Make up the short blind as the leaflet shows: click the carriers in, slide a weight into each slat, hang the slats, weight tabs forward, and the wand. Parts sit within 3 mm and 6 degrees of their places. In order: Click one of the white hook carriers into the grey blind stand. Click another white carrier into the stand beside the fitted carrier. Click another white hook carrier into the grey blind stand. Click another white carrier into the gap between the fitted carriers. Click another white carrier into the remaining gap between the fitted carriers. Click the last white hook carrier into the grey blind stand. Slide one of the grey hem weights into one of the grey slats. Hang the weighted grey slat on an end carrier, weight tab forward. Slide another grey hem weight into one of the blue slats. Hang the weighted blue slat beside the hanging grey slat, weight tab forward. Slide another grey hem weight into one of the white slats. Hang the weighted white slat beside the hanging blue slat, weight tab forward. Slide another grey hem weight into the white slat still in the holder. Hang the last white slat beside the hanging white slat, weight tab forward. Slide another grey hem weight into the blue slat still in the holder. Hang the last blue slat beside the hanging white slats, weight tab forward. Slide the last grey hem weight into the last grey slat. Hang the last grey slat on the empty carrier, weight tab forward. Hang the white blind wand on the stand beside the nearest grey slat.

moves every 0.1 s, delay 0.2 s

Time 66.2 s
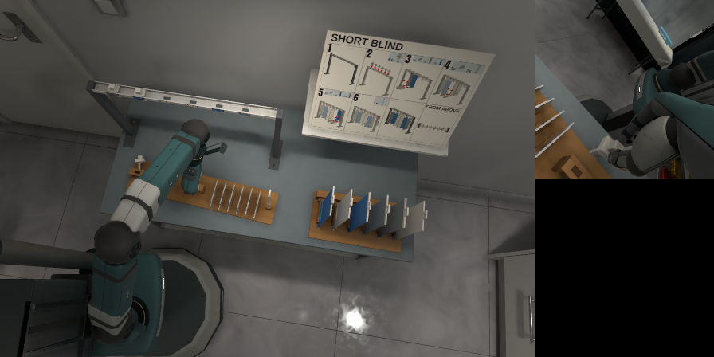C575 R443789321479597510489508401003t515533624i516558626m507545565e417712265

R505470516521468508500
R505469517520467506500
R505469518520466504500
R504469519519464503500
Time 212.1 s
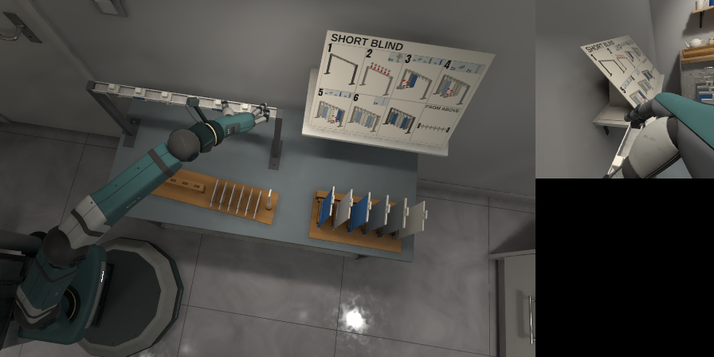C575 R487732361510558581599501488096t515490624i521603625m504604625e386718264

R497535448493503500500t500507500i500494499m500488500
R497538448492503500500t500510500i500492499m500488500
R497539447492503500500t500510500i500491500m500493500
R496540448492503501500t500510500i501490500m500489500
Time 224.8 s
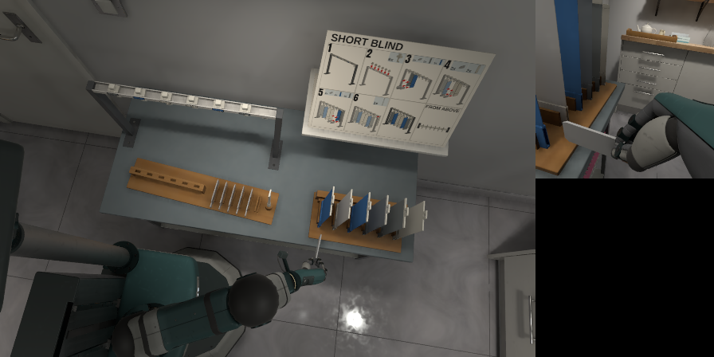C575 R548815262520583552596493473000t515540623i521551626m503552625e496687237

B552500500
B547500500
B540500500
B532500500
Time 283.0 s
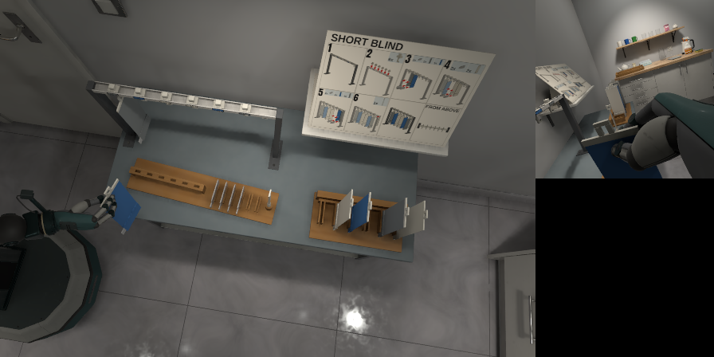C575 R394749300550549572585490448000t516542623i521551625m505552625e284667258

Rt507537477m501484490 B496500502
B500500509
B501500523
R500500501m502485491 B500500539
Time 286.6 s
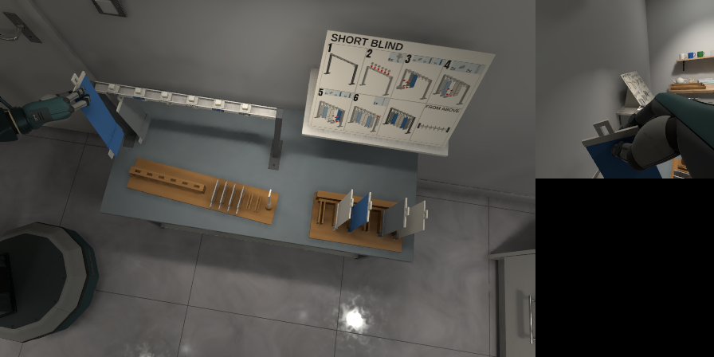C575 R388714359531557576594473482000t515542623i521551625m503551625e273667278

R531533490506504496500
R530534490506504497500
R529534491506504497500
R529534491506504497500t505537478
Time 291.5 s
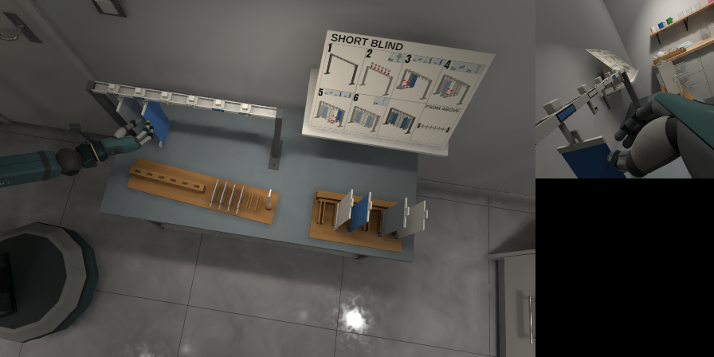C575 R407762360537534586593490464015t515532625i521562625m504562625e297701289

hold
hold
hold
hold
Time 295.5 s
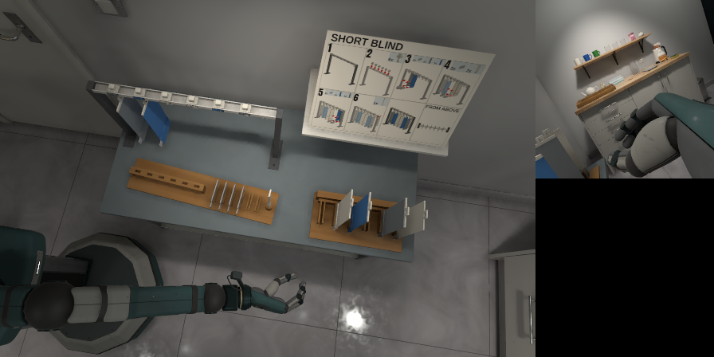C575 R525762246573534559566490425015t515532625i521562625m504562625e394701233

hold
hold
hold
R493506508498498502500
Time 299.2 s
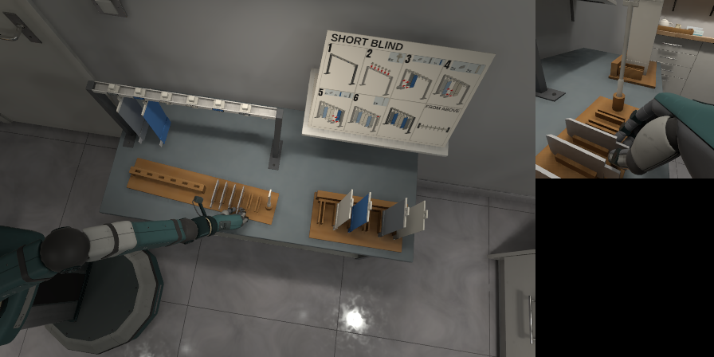C575 R477822306515584553597498477006t515536625i521558625m504557625e391710262

Rt500505500i500496500m500495500
Rt500502499i500498500m500499499
Rt502519493i499490496m500494497
Rt505535481i498480489m501489493
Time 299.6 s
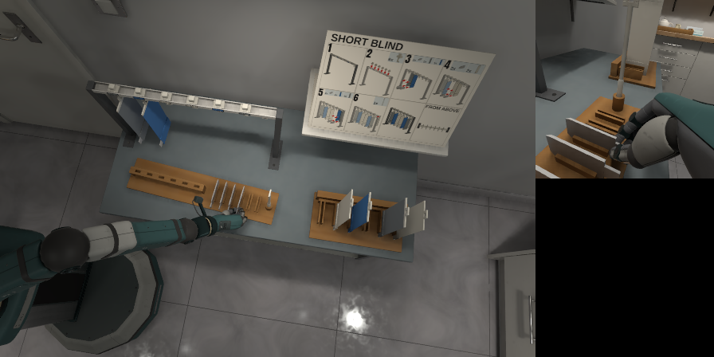C575 R477821306515584553597498477000t515539625i521555626m504554626e391710262

Rt507544472i498472483m501484491
R500499500
R500493500m500484491
R500487500
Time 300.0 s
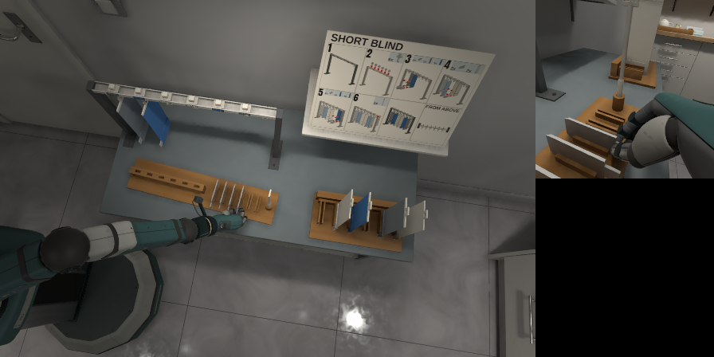C575 R477822306515584553597498477000t516542624i522553625m505554625e391710262

R500482500
R500479500
R499475500
R500472500
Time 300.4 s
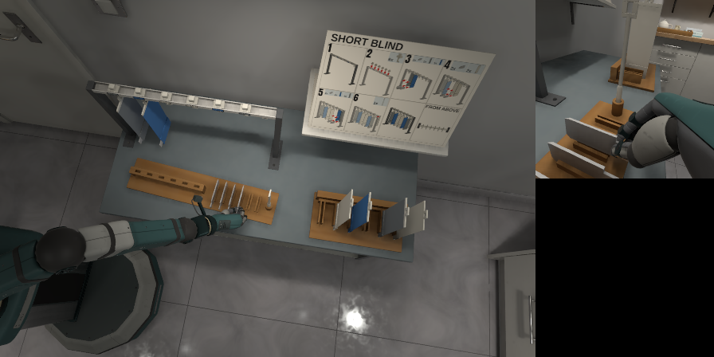C575 R478816306515584553597498477000t516542624i521554625m505553625e389705261

R500476500
R500483500
R499491500
hold
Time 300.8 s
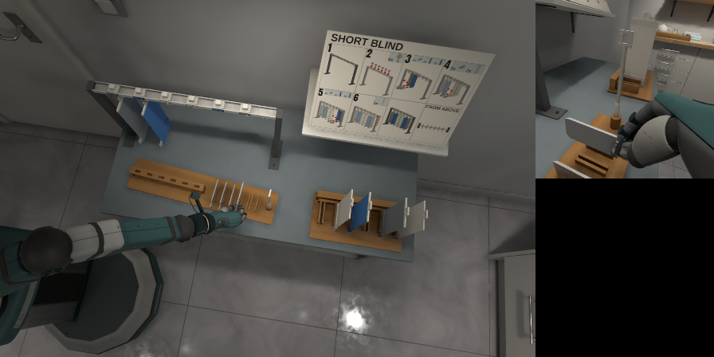C575 R478806306515584553597497477000t516542624i521554625m505553625e387699260

hold
hold
hold
R490501494
R479503487
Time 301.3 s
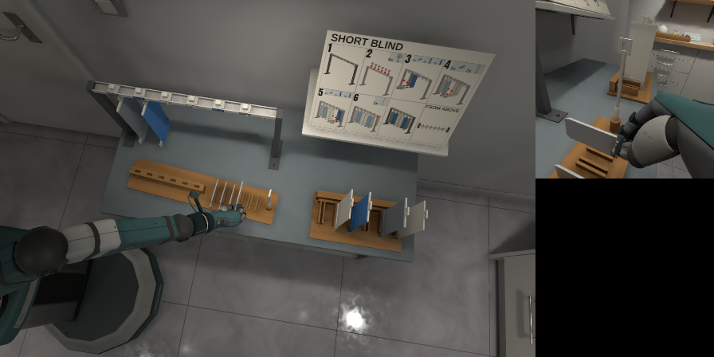C575 R477804306515584553597498477000t516542624i521554625m505553625e386697260

R466504480499500499500
R456506475
R448508472499501499500
R444510472
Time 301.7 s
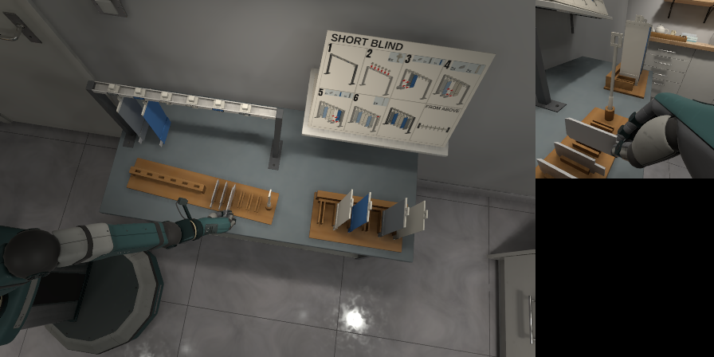C575 R467805299516584552597496477000t516542624i521554625m505553625e384692258

R444513476499500499500
R447515480499499499500
R453514484499499499500
R462512488500499499500
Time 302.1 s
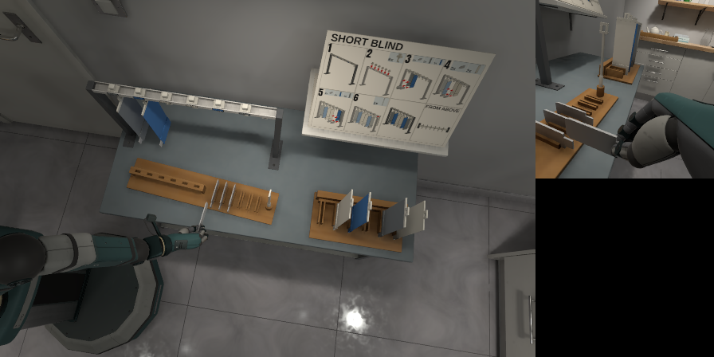C575 R441811286518584551597494476000t516542624i521554625m505553625e381685255

R473510492500499499500
R482507495
R491504498
hold
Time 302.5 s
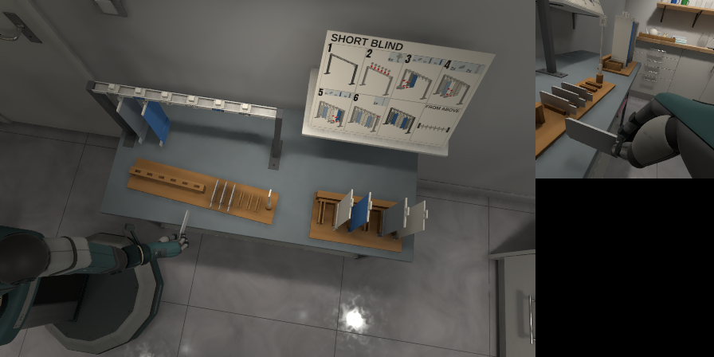C575 R429815282519584550597492477000t516542624i521554625m505553625e382687256

hold
Rt506541474m500483490
hold
B500500498
B500500497
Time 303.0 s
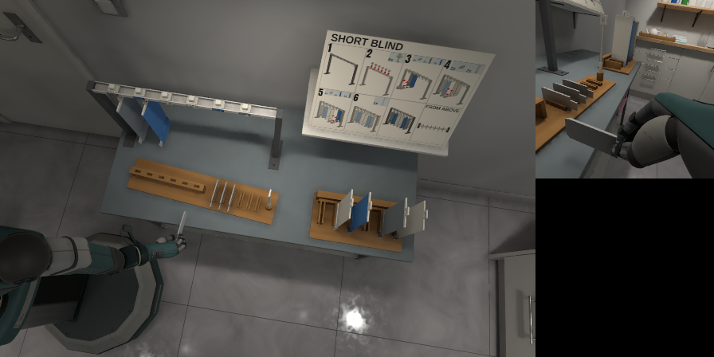C575 R428815282518584551597492477000t516542624i521554625m505553625e382687256

hold
B504500499
B510500499
B519500500
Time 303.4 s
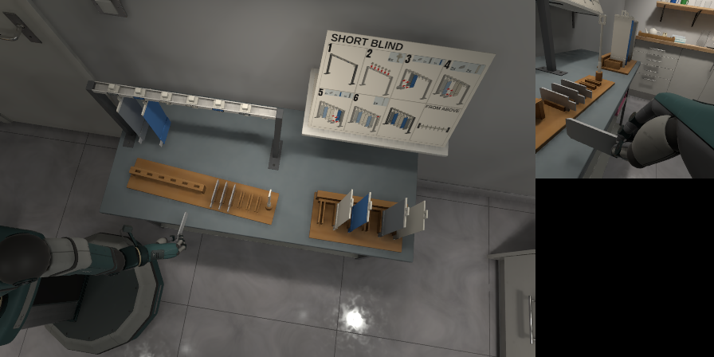C575 R428815281519584550597492477000t515542624i521554625m504553625e383687255

B527500500
B535500500
B542500500
B549500501
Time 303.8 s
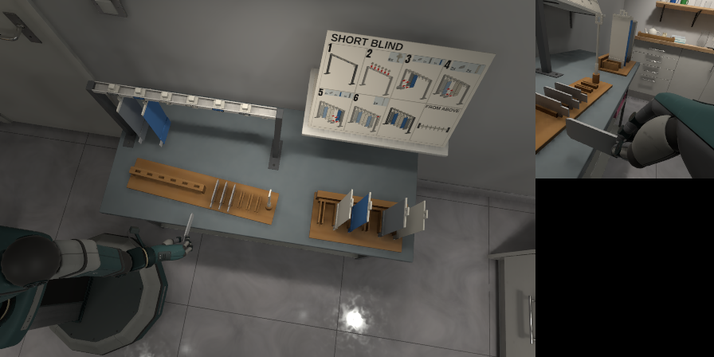C575 R435815280519584550597492477000t515542624i521554625m504553625e389687254

B555500501
B560500500
B564500500
B567500500
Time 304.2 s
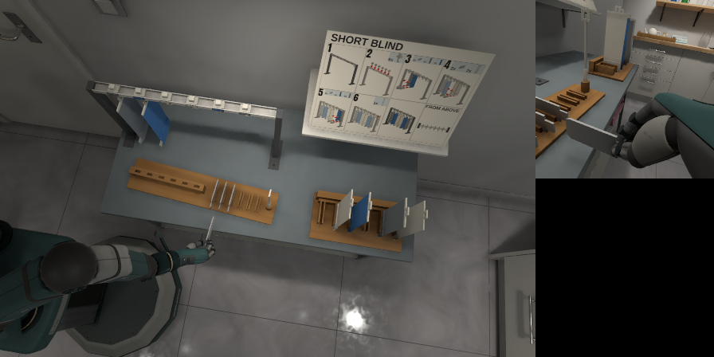C575 R455815277519584550597492477000t515542624i521554625m504553625e410687251

B570500501
B571500501
B573500500
B572500500
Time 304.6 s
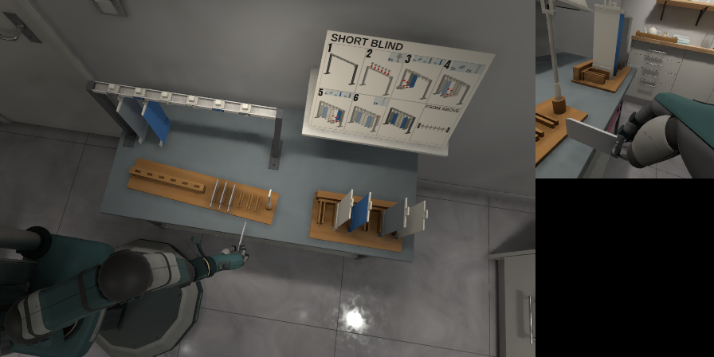C575 R488815272519584550597492477000t515542624i521554625m504553625e445687246

B570500500
R499499500 B567500500
B565500500
B561500501
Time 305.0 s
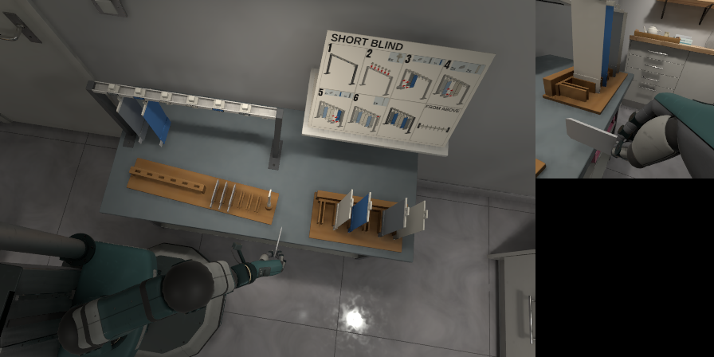C575 R514815268519584550597493477000t515542624i521554625m504553625e468687243

B555500501
B549500500
B543500500
B536500500
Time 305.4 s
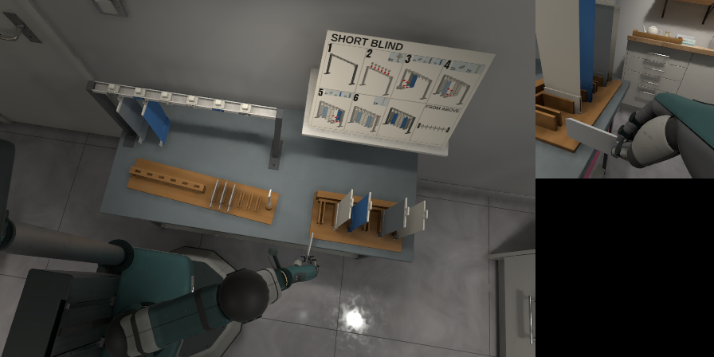C575 R540815265518584550597493477000t515542624i521554625m504553625e494687239

B528500500
B520500500
B512500500
hold
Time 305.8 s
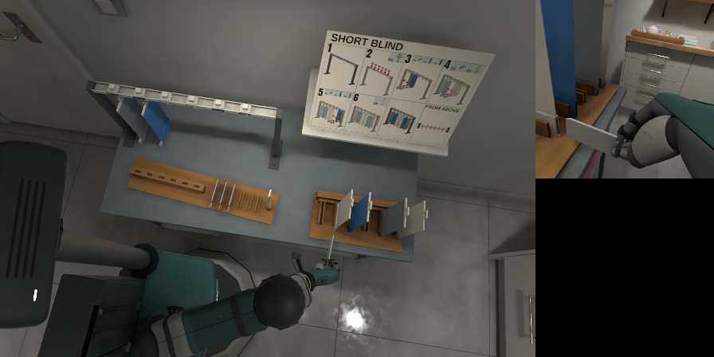C575 R556815262518584550597493477000t515542624i521554625m504553625e510687237

hold
hold
hold
hold
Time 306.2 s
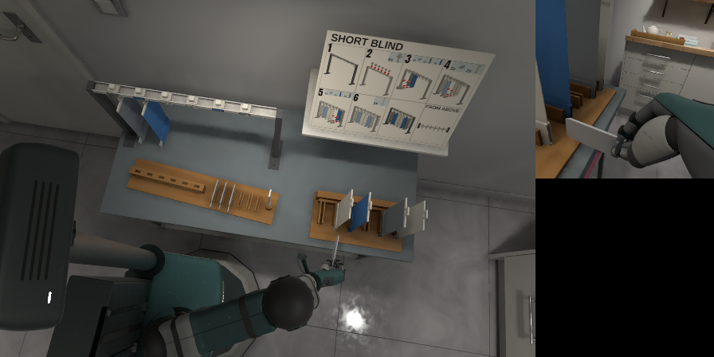C575 R559815262519584550597492477000t515542624i521554625m504553625e513687236

R498504503500499500500
R496507506500498500500
R497506505
hold
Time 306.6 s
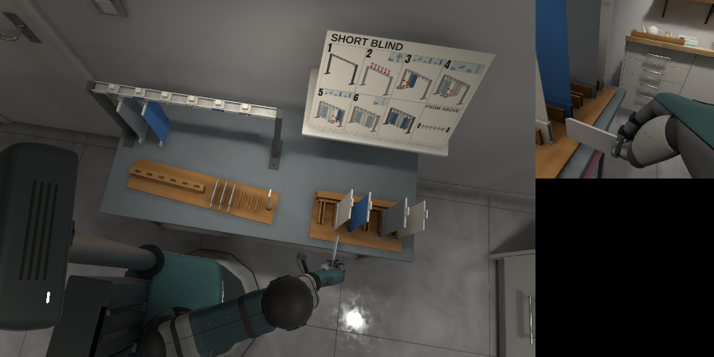C575 R559816262518584551597492477000t515542624i521554625m504553625e513688237

R500500500
hold
R500501501
R501505505501499499500
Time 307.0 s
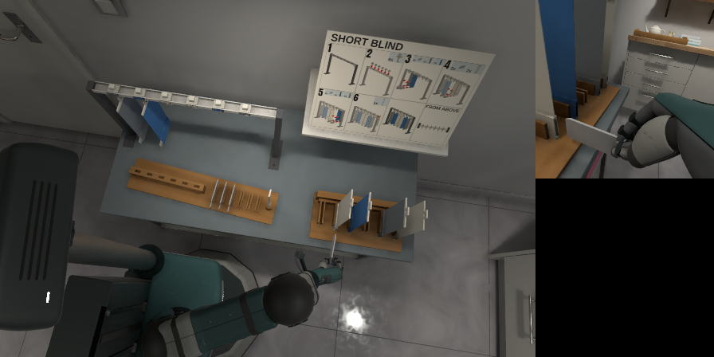C575 R558817263518584551597492479000t515542624i521554625m504553625e514689238

R502508509
R503507510501498499500
R503504509t505541474i498472483
R502502508
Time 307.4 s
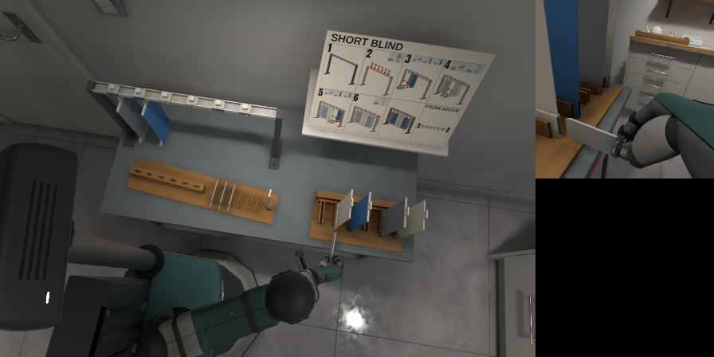C575 R558820266518584552598492480000t515542624i521554625m504553625e515692240

R502501508500499500500
R503500508500498500500
R503499508
hold
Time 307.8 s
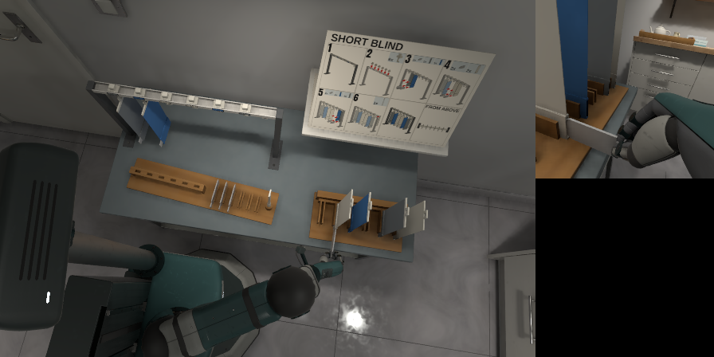C575 R559821269517583552598491482000t515542624i521554625m504553625e515693241

hold
R500500500
hold
R500500501
R502500507500499500500
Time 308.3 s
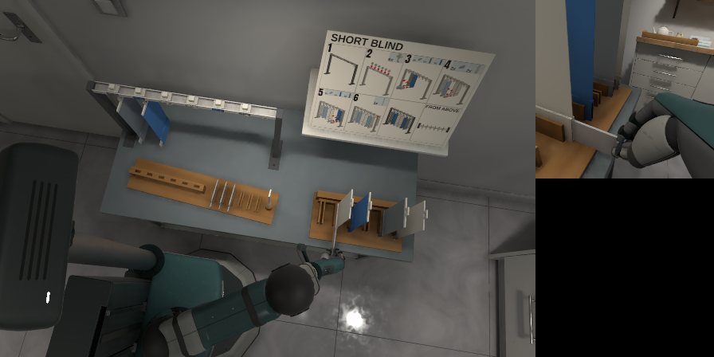C575 R560821271516583553598491483000t515542624i521554625m504553625e515693242

R503500513501498500500
R504500516501498500500
R504501516501498500500
R503500516501497500500
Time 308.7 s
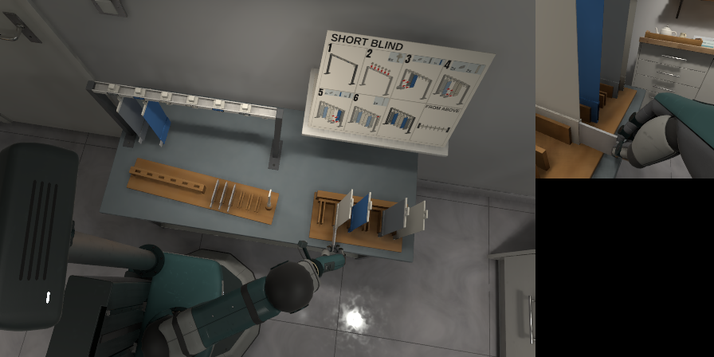C575 R561821275516583554598492485000t515542624i521554625m504553625e514694243

R503500517
R503500516501498500500
R502500513500498500500
R501500508
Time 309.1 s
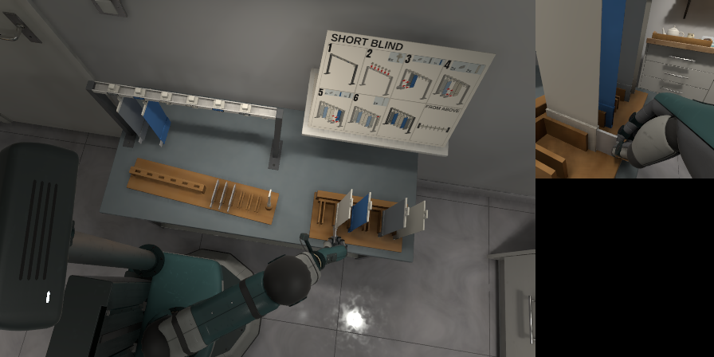C575 R563821283513582555599492488000t515542624i521554625m504553625e513695247

hold
hold
R499499500500500500500
Rt504532483i499478488m501487492
Rt501512496i500492497m500495498
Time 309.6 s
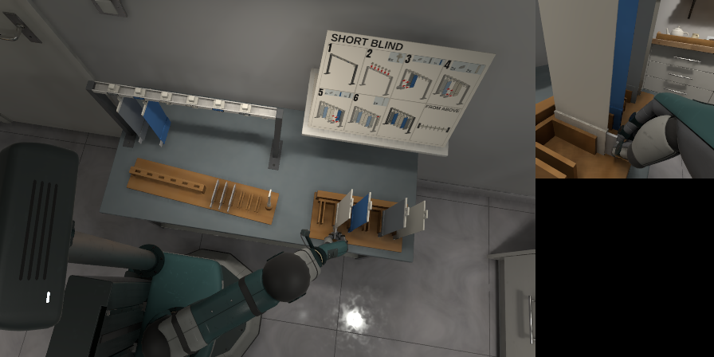C575 R563821285513582555599492489000t515542624i521554625m504553625e513695248

Rt500499500i500501500m501501500
Rt500497499i500503500m501503500
R500500500t500496499i500505500m500505500
Rt500491500i500509500m500508500
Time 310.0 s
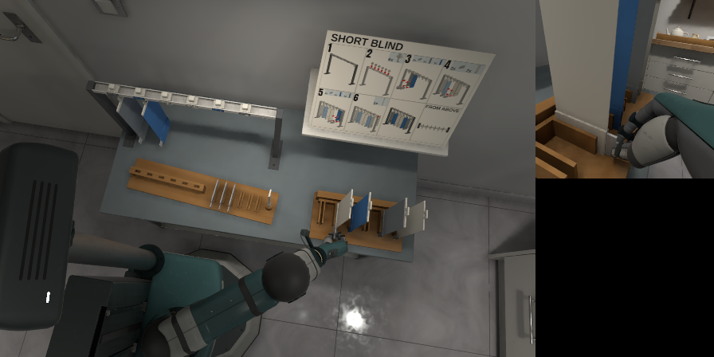C575 R563821285513582555599492490000t515540625i521555625m503554625e513695248

Rt500492500i500507500m501506500
Rt500496500i500502500m501503500
R500500498t500502500i500496500m500498500
R500501490500502500500t501509498i500495499m500497499
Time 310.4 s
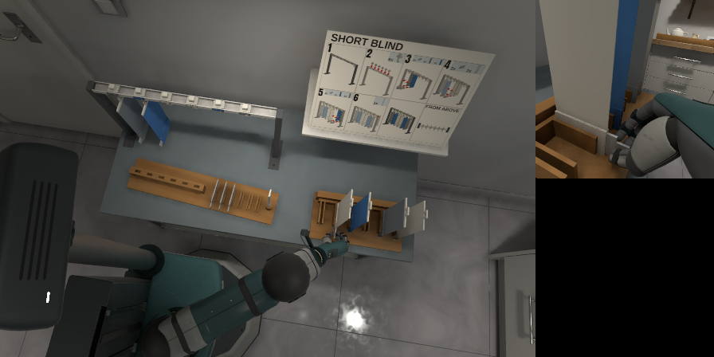C575 R563821285513582555599492490016t515532624i521563625m504561625e513695248

R500501483500503500500t500504500i500497500m500496500
R502501487500503500500t500502501i500497501m500496501
R504501496m500496501
R504501504500500500500t500502501i500495500m500495500
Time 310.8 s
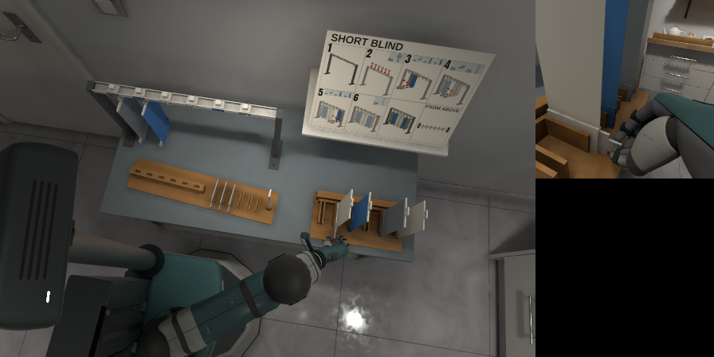C575 R563821281514582555599492487006t515537623i521559625m504558625e514695246

R503500509500499500500t500499500i500493499m500494499
R503499510500498500500t501507498i500495498m500498499
R502500507t503523491i499487494m501494497
R500500497500501500500t506538480i499479488m501490494
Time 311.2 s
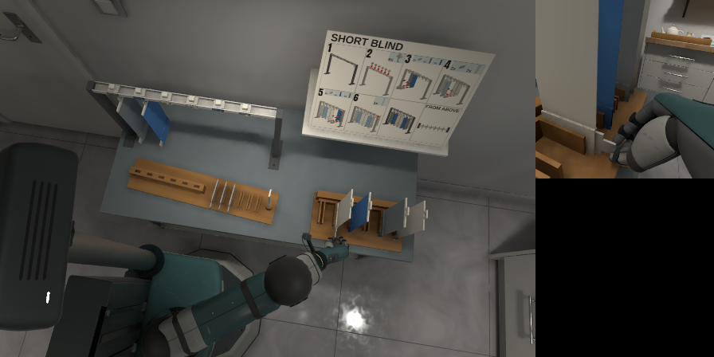C575 R564821283514582555599492487002t514535625i521553625m504552625e513696247

R499500488500502500500t507541474i498475484m501488492
R498500489t506531481i499479488m500490494
Rt508532479i498478486m501489493
Ri498480488m503489494
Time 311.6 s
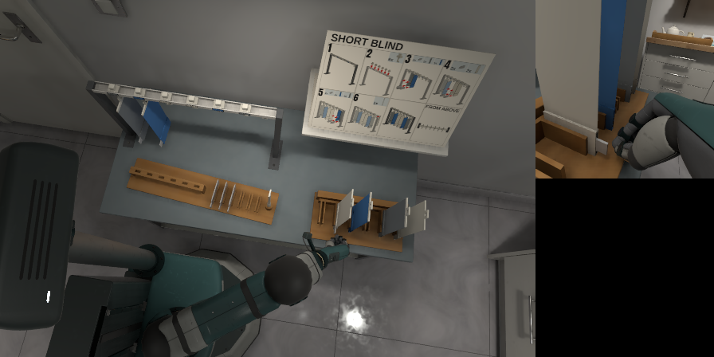C575 R564821281514583555599492486000t513548620i521547622m503550623e514695246

Rt509530480i498480488m503488494
hold
Rt508530480
R500498500501500500500t508529481
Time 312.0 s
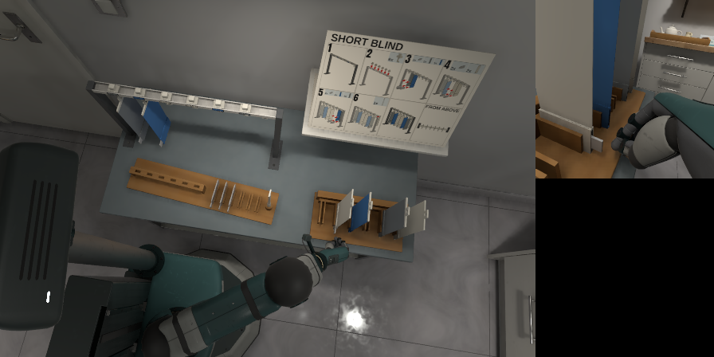C575 R564821280514583555599492486000t513550620i521546622m504550624e514695246

R500488500503501499500t505521487i499487493m501492496
R499475501505503498500t502501498i501502501m500501500
R498461502509504496500t501486503i502512504m499508502
R497449503512505495500t500483503i503515504m499510502
R496442504515506494500t500483503i502513503m499510502
